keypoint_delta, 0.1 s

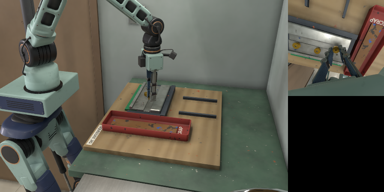R 30 549 1129, 0 100 2, 29 2 -96, 23. Base. Camera 644, 0 44 90, 100 0 0

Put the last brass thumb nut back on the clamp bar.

R497500499502500493497500509 B500500500
